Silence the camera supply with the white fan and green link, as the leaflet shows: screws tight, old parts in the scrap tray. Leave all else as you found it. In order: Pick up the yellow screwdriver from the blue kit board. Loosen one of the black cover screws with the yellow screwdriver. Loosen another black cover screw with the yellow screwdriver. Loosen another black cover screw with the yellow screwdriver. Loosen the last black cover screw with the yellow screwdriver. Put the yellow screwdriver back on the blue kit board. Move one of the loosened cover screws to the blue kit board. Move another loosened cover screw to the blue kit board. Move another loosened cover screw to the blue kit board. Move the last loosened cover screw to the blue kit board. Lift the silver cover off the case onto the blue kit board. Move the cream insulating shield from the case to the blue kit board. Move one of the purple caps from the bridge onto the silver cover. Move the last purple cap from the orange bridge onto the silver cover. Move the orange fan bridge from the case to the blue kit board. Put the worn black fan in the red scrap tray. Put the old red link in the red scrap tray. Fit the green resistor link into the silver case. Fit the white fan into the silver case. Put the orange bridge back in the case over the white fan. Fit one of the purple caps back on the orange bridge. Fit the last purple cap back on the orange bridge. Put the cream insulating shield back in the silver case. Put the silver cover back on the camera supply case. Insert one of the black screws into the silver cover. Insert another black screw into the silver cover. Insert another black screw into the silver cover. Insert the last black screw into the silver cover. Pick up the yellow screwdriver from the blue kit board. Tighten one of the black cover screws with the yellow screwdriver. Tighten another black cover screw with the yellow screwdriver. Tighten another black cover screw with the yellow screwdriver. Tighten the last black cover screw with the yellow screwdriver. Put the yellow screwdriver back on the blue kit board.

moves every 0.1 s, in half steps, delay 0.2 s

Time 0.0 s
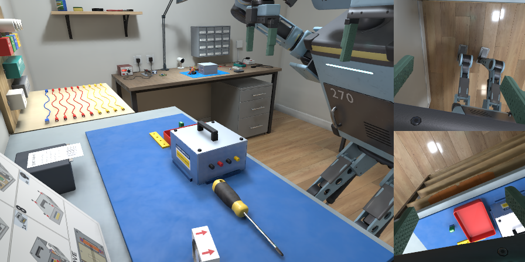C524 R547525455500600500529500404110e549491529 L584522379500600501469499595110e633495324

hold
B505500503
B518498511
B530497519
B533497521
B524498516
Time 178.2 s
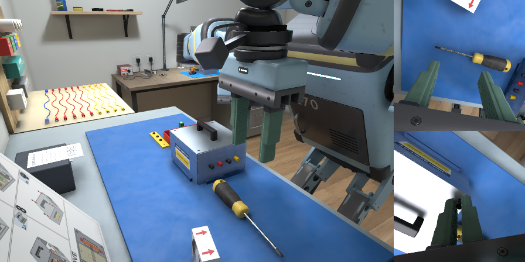C524 R526566393500600500597500475007e496523463 L519545333500600501451499587050e592509314

R500488500
R498474500500502500500
R495462503500510500500
R491458507500522500500
R482466511500536500500
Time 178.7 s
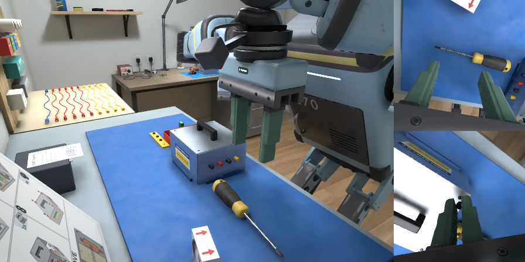C524 R525564393500600500597500474007e496521463 L519545333500600501451499587050e592509314

R477476514500548500500
R473484518500560500500
R468488519500568500500
R464494522500578500500e492484533
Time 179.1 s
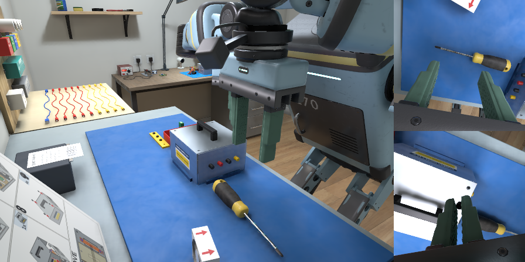C524 R522556395500600499587500450007e496517466 L519545333500600501451499587050e592509314

R459496526500586500500e492486537
R459498526500590500500e491490539
R459502526500590498500e492494535
R457502527500592500500e494492537
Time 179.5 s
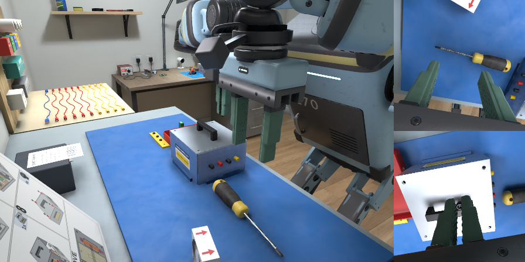C524 R514554400499600499544500410007e494514473 L519545333500600501451499587050e592509314

R457506527500592500500e494496537
R459508526500592500500e496492536
R457508525500592500500
R457512527500592500500
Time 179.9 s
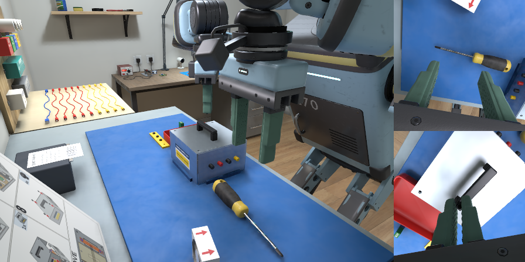C524 R505555406500600499476499403007e492513481 L519545333500600501451499587050e592509314

R457512527500592500500
R457516525500592500500
R459516526500592500500
R459518528502592500500e499498528
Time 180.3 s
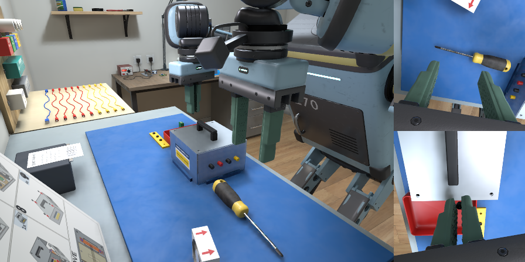C524 R495557412500600499419499442007e491513489 L519545333500600501451499587050e592509314

R459520528500592500500e500498526
R459524526500592500500e500500526
R459526526500590500500
R462526522500582500500
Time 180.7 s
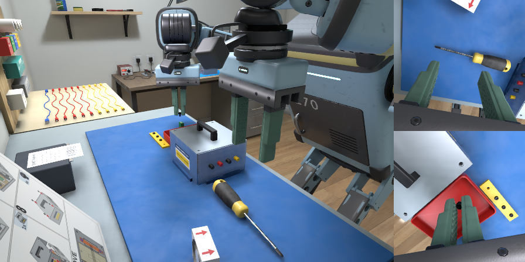C524 R486561418500600499400500509007e491513495 L519545333500600501451499587050e592509314

R466530521500572500500
R471530517500562500500
R477530516500554500500
R482536513500542500500
